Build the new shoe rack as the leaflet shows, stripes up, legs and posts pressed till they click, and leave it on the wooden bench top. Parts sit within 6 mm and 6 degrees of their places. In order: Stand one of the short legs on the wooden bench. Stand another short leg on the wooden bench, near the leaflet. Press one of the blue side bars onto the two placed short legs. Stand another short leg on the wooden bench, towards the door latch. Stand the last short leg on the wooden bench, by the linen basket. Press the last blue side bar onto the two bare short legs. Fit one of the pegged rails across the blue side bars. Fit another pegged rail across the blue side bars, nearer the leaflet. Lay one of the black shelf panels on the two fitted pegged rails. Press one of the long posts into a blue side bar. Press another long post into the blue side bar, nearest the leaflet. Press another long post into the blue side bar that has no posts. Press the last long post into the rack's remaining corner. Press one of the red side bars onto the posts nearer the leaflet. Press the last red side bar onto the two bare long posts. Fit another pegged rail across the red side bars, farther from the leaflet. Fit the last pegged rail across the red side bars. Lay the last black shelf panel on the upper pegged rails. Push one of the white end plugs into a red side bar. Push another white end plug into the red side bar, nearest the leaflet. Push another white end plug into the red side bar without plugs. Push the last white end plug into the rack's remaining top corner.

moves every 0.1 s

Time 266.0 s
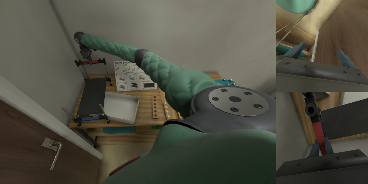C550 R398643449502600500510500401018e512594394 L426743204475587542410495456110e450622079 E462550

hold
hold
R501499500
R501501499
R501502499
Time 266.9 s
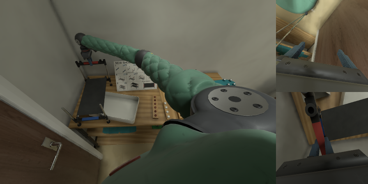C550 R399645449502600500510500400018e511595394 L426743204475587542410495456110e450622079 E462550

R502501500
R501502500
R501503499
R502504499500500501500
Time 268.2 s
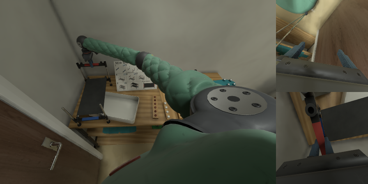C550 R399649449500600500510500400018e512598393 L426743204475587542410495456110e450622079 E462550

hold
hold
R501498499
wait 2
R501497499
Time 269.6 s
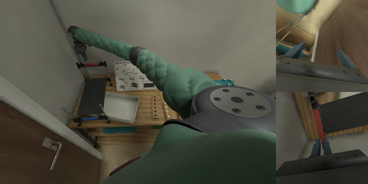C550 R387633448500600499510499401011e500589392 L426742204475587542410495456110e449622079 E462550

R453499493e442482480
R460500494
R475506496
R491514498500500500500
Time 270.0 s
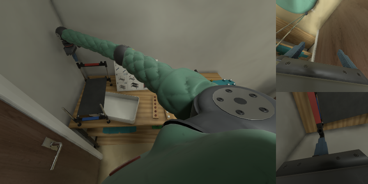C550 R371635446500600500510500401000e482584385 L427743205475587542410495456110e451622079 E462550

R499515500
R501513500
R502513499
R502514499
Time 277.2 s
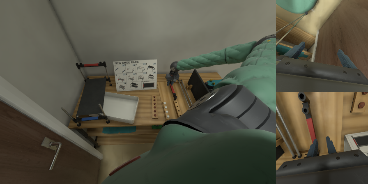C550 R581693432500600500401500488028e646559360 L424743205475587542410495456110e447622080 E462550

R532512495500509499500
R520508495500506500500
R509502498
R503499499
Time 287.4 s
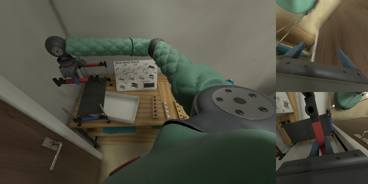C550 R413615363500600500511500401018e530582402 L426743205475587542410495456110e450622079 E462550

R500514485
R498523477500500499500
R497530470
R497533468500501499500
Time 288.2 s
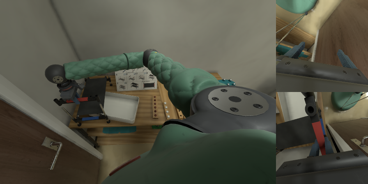C550 R410638344503600500510500401018e522596397 L426743205475587542410495456110e450622080 E462550

R502514499
R502507500
hold
hold
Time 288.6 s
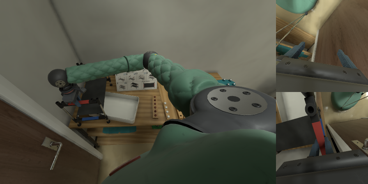C550 R410643343503600500510500401018e522598396 L426743205475587542410495456110e450622079 E462550

R501498500
hold
hold
R502500500
R502501500
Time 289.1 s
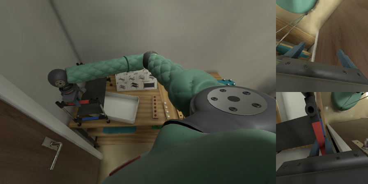C550 R410643343503600500510500401018e522598396 L426743205475587542410495456110e450622080 E462550

R501502500
R501502500
R502502500
R502501500
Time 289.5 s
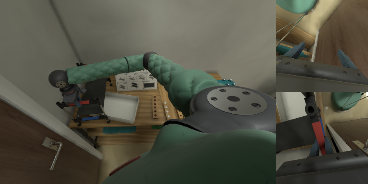C550 R410644343503600500510500401018e522599396 L426743205475587542410495456110e450622080 E462550

R502501500e499499500
R502502500e499498500
R502503500
R502503500500500501500
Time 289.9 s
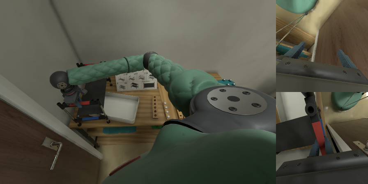C550 R410646343503600500510500401018e523599396 L426743205475587542410495456110e450622080 E462550

R502504500500500502500
R501504500500500502500
R501503499
R501503499500500501500
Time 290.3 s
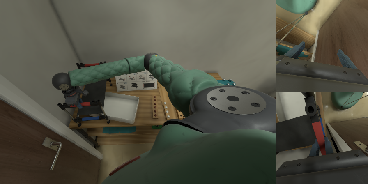C550 R410648343501600500510500401018e524600395 L426743205475587542410495456110e450622080 E462550

R501503500
hold
R502499500
hold
hold
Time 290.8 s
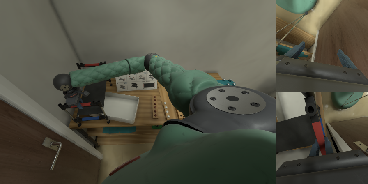C550 R410650343500600500510500401018e524601395 L426743205475587542410495456110e450622080 E462550

R502499500500500500512
hold
hold
hold
hold
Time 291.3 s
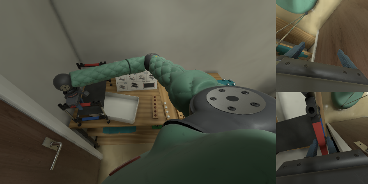C550 R410650343500600500510500401030e525601395 L426743205475587542410495456110e450622080 E462550

hold
hold
hold
R501488500
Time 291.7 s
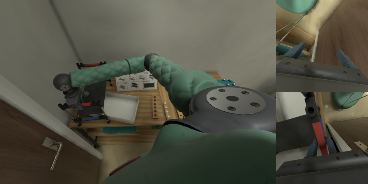C550 R410649343500600500510500401030e525601395 L426743205475587542410495456110e450622080 E462550

R501477500
R500468499
R499464499500499500497
R495472499500495500500
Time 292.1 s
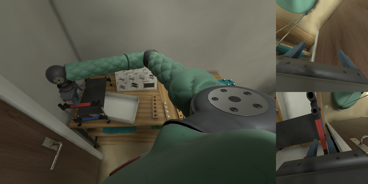C550 R409636343500600500512500401030e522596397 L426743205475587542410495456110e450622080 E462550

R490484498500491500500
R484493498500487500500
R479497497500483500500
R478499497500482500500
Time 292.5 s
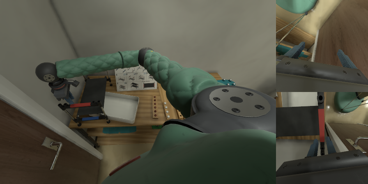C550 R401633342501600500533500406027e515593396 L426743205475587542410495456110e450622080 E462550

R478499496500481501483
R478499497500481501500e478492496
R478499497500482501500
R478498497500482501500
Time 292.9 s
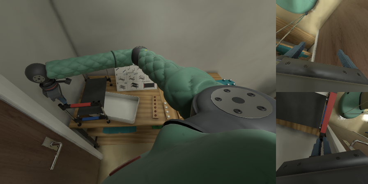C550 R391634341500600500559500419010e506590394 L426743205475587542410495456110e450622080 E462550

R478499497500482500490
R481500498501484500500
R484502498501486501500
R490507498500491501500
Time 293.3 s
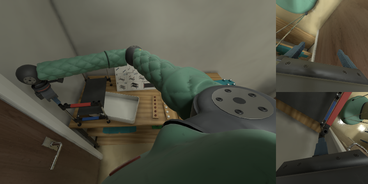C550 R382635340500600500576500435000e498588392 L427743205475587542410495456110e450622080 E462550

R496513499500496500500
R500514500500498500500
R502512500
R502512500
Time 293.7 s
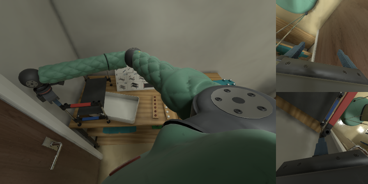C550 R381640340500600500578500437000e496590391 L427743205475587542410495456110e450622080 E462550

R502514500
R502515500
hold
hold
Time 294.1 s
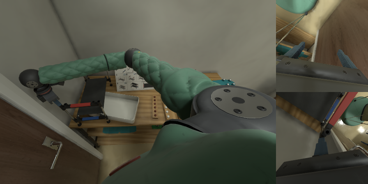C550 R380640341500600501578501437000e495591391 L426743206475587542410495456110e449623081 E462550

R503504500
R504493500
R508483500
R514475500e507486507
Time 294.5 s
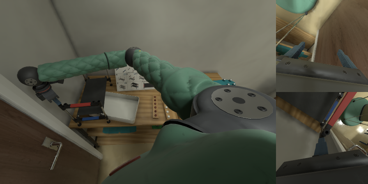C550 R383636340500600500577500437000e498589391 L427743205475587542410495456110e450622079 E462550

R528480501
R540490503
R549498505
R554500506
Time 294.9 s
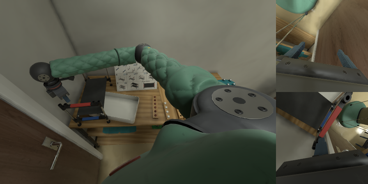C550 R400632342500600500577500437000e510587397 L427743205475587542410495456110e450622080 E462550

R555501506
R556501506
R555500506
R554500505e552496507
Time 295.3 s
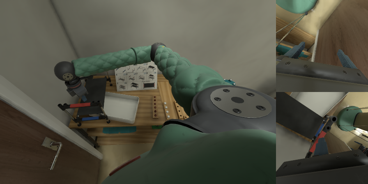C550 R424633344500600500577500437000e533588401 L426743205475587542410495456110e450622079 E462550

R551501505e548495504
R542502504e542497502
R528508503
R513515502
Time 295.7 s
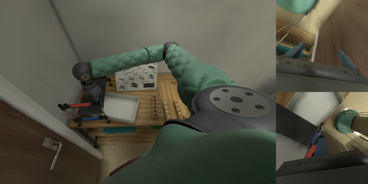C550 R439636346500600500577500437000e550586402 L426743205475587542410495456110e448622080 E462550

R504517500
R501514499
R501511499
R501514499
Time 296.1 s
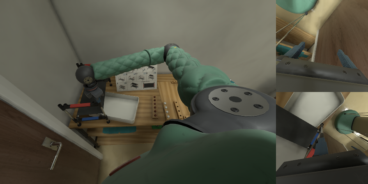C550 R439640347500600500577500437000e552589401 L426743205475587542410495456110e449622080 E462550

hold
R501514500
hold
hold
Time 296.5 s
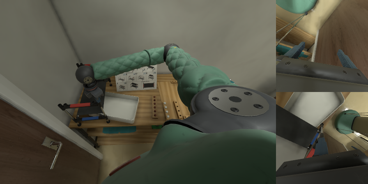C550 R439640347500600500577500437000e551589402 L425743206475587542410495456110e448623081 E462550

hold
hold
R501504499
R501494499
R504485500500501500500
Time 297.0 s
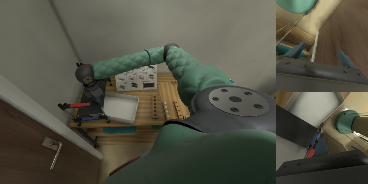C550 R439639347500600500577500437000e552589401 L426743205475587542410495456110e448622080 E462550

R509478501500503501522
R519487505500507501500
R529501509500511500500
R539510514500514500500
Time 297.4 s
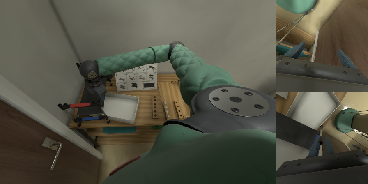C550 R447635349500600500571500429022e561586401 L426743205475587542410495456110e449622080 E462550

R545515518500517500500e553496492
R547517519500518500500
R547517519500518500500
R547517518500518499500
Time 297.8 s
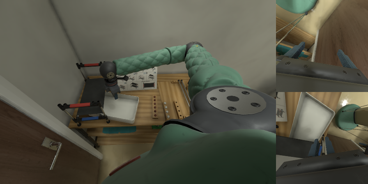C550 R466642357499600500549500413022e586584396 L426742205475587542410495456110e448622079 E462550

R546516518500519499500
R547516518500519500500
R547516517501518500500
R547517518500518500500
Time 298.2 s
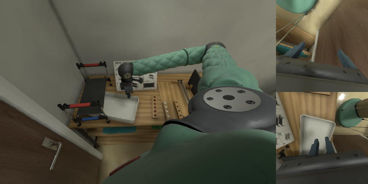C550 R487650366500600500522500403022e610580387 L425742205475587542410495456110e448622080 E462550

R546516518500518500500
R547516518500519500500
R545516517500518500500
R545516517500518500500
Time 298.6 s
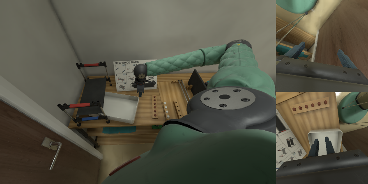C550 R507658374500600500495500400022e629572376 L425742205475587542410495456110e447622080 E462550

R546516518500518499500
R547516518501518499500
R547516518501519500500
R547516518500519500500
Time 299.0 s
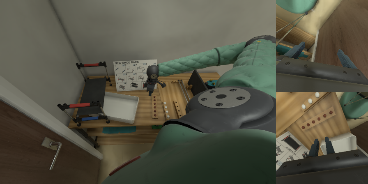C550 R527666383500600500467500406022e642562365 L425743205475587542410495456110e447622080 E462550

R547516518500518500500
R545516517500518500500
R546516517500518500500
R546515517501518500500
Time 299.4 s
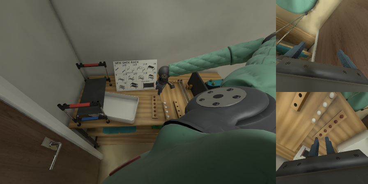C550 R548674391500600499442499419022e649553357 L425743205475587542410495456110e447622080 E462550

R546515518501518500500e513487485
R546516518500518500500
R546516518500519500500
R546515517500518499500
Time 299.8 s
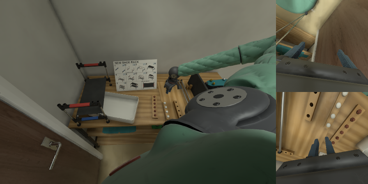C550 R569681400499600500421499438022e654548351 L425742205475587542410495456110e447622080 E462550

R546515518500518499500
R546516518500518500500
R547516518501518500500
R546515518501518500500
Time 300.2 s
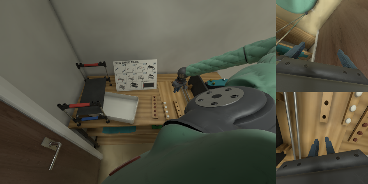C550 R589689408500600500407499462022e655545349 L424742205475587542410495456110e446622080 E462550

R546515518500519500500e501503499
R543515516500518499500e501504499
R540514516501516499500
R530510511500512500500
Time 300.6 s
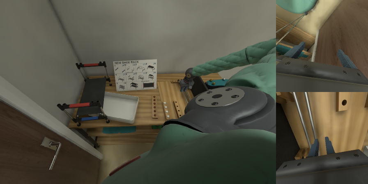C550 R608696416500600500401500488022e655546348 L424742205474587542410495456110e446622080 E462550

R519505507500508500500
R508501503
R502499501
hold
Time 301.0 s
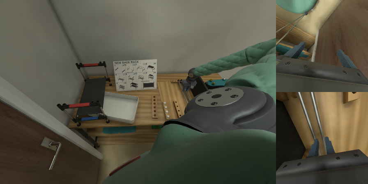C550 R614698418500600500400500496022e655546349 L424742205475587542410495456110e446622080 E462550

hold
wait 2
R498498499
R497498498
hold
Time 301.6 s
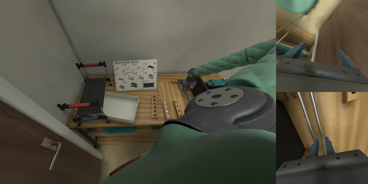C550 R613698418500600500400500495022e655546349 L424742205475587542410495456110e446622080 E462550

hold
hold
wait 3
R499505500
R499512501
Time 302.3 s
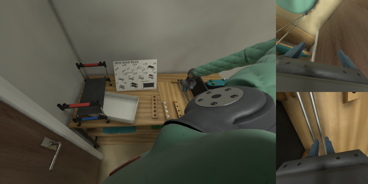C550 R613700418500600500400500495022e655547350 L424742205475587542410495456110e446622080 E462550

R499516500
R499516499
R500513499
R499510499
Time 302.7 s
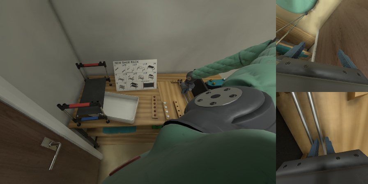C550 R613707418500600500400500495022e652551353 L424742205475587542410495456110e446622079 E462550

R499504499
R500500499
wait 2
R500498499500500500478
hold
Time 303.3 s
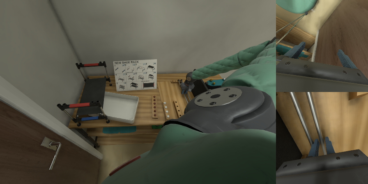C550 R613708418500600500400500495022e652552353 L424742205475587542410495456110e446622080 E462550

hold
hold
hold
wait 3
R499488499
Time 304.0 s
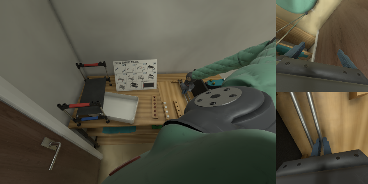C550 R613708418500600500400500495011e652552353 L424742205475587542410495456110e446622080 E462550

R499477499
R500463499
R499453499
R500447498e514476477
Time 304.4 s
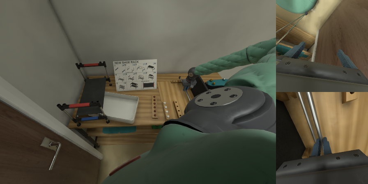C550 R613694418500600500400500495011e656544347 L424742205475587542410495456110e446622079 E462550

R499445498e515478474
R499446499
R499446500
R494446499
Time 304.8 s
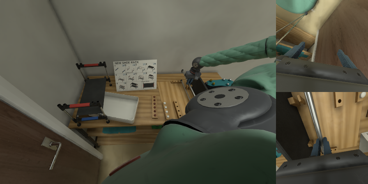C550 R613670418500600500400500495011e662534336 L424743205474587542410495456110e446622080 E462550

R487448498
R477453498
R467459498e503497493
R458468497e499505503
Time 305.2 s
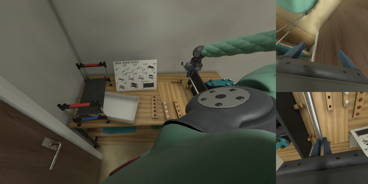C550 R604650418500600500400500495011e664528330 L424743205474587542410495456110e446622080 E462550

R451476497e496509511
R448485497e493513518
R447491497500499500500e491516521
R445493497e489520525
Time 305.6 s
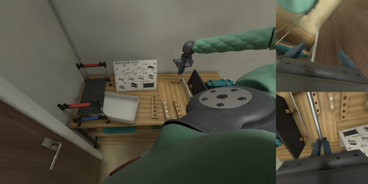C550 R582643417500600500400500495011e662533336 L424743205474587542410495456110e446622080 E462550

R445494496e488522526
R445493496e485522528
R445495495499499500500
R446493496
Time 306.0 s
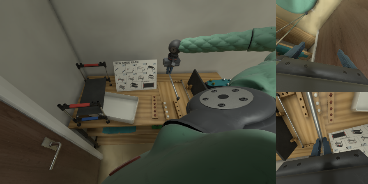C550 R558641415500600500400500494011e655544349 L424743205475587542410495456110e447622080 E462550

R447494496
R447495495
R447494495
R448494495500499501500
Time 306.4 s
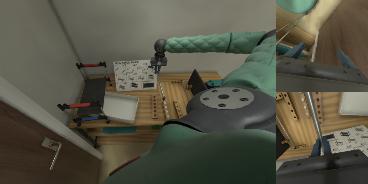C550 R535639414500600499400500494011e645555362 L425743205475587542410495456110e447622080 E462550

R448494495
R447494495
R447493496
R446493495500499500500
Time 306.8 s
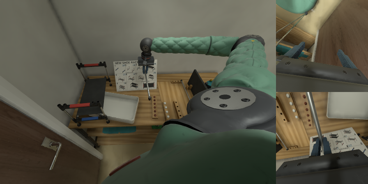C550 R511637412500600499400500493011e630567375 L425743205475587542410495456110e447622080 E462550

R447494495e457521528
R447493495
R448493495
R446494495500499500500
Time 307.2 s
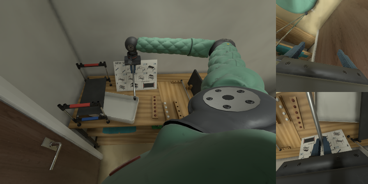C550 R488635410500600499400500492011e611577386 L425743205475587542410495456110e448622079 E462550

R447494495
R447494495e449513520
R448494495
R447493495
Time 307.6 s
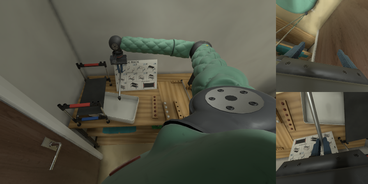C550 R465633409500600499400500492011e589583395 L426742205475587542410495456110e448622079 E462550

R448493495500499500500
R448493495
R447494495
R447494495e446504507
